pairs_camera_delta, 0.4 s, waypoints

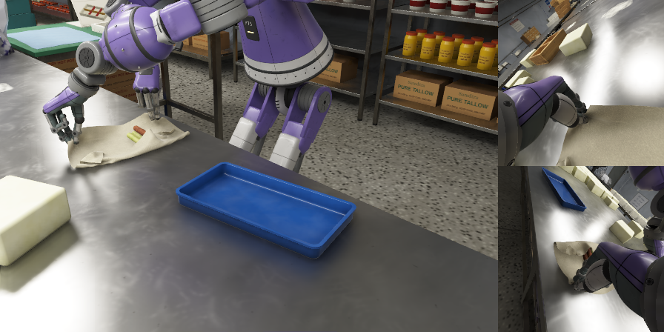R -251 -136 1210, -1 89 46, 4 46 -89, 0, tips 14 36 126, 22 48 125, 8 49 126, -10 43 56. L -419 -66 1072, 0 89 46, 100 4 -9, 0, tips 15 -37 125, 23 -49 125, 8 -49 126, -10 -43 56. Base. Camera 466, 0 -89 -46

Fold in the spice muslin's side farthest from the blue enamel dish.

R: position x=+8 y=-2 z=-18 rotation rx=+0.0 ry=-18.8 rz=-10.1 grip=+1 thumb thumb_x=+3 thumb_y=+26 thumb_z=-9 index index_x=-2 index_y=-9 index_z=-4 middle middle_x=-3 middle_y=-11 middle_z=-6 ring ring_x=+0 ring_y=+0 ring_z=+0 | L: position x=+11 y=-6 z=-10 rotation rx=-0.1 ry=+14.3 rz=+7.3 thumb thumb_x=+2 thumb_y=-22 thumb_z=-9 index index_x=-2 index_y=+9 index_z=-4 middle middle_x=-4 middle_y=+11 middle_z=-6 ring ring_x=+0 ring_y=+0 ring_z=+0
